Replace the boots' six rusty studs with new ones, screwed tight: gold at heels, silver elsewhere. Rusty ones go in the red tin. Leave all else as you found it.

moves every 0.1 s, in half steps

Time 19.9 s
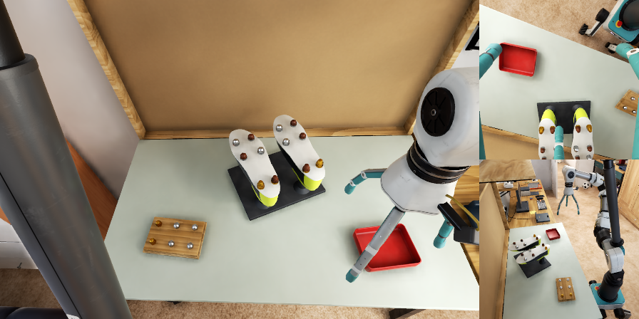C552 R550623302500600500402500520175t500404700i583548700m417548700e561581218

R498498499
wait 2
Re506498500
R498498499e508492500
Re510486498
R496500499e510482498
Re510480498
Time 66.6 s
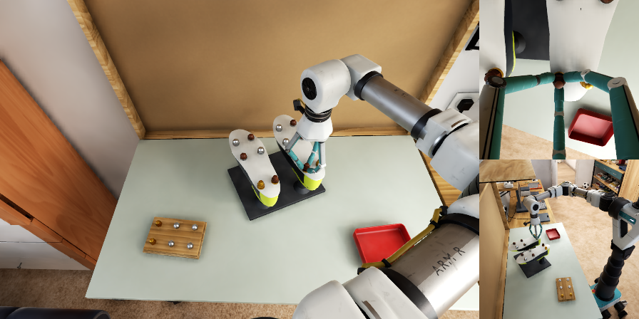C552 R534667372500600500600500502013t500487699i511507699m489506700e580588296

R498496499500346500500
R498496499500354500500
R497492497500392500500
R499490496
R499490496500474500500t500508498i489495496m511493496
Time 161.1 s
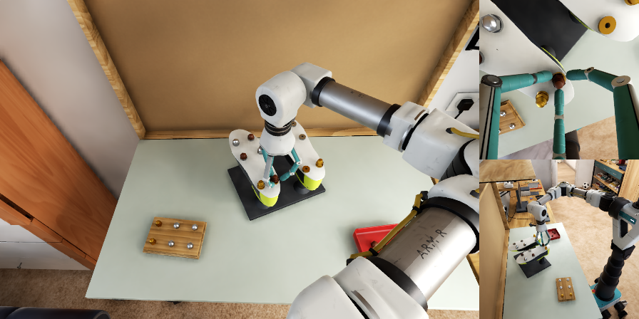C552 R510667363500600499543500410025t500481699i517509700m483510700e576586303

R499496496502654500500
R499496496500654500500
R497496497500654500500
R498498499500654500500
R498498499500652500500e500496500
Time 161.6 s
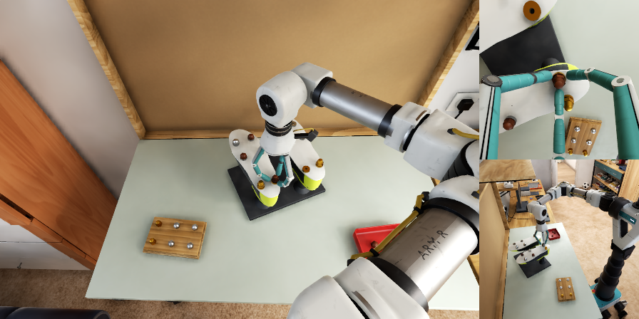C552 R510667363500600500444500417025t500481699i517509700m483510700e576586303

R500498498500652500500
R498496499500652500500
R499496496500648500500t500501501i497499500m503498500
R499498496500624500500t500504501i495498500m505497500
R499498496500592500500
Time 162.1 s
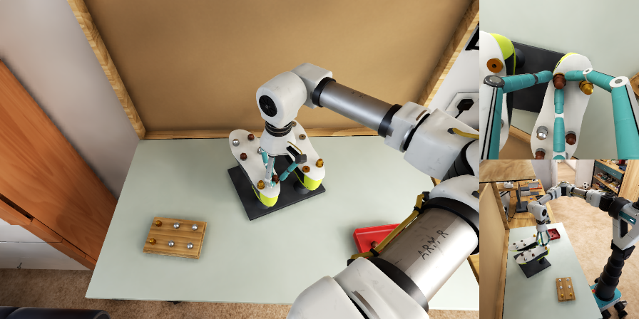C552 R510667363500600500400500498019t500484700i513508700m486508700e576586303

R498498499500558500500t500506500i496497500m505497500
R498498499500532500500t500506500i495497500m502499500
R498498499500510500500t500506499i499500499m501499499
R497498497500486500500t500504498i494498498m506496497
R498498499500444500500t500508496i489495495m511492495
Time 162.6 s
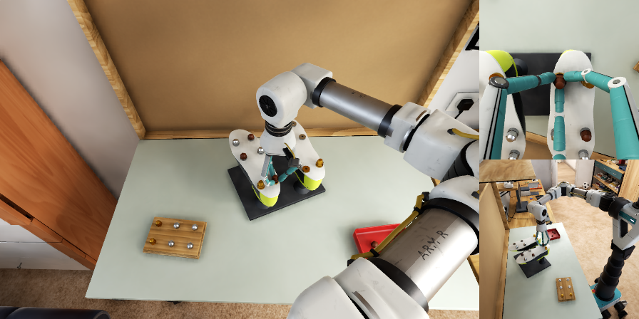C552 R510667363500600500401500512014t500488700i512507700m488507700e576586303

R497496497500404500500i488494496m512492496e501498498
R498496499500372500500t500508497i489493496m512494496
R498496499500358500500
R498496499500354500500t500509497m513495495
R497496497500352500500e500498500
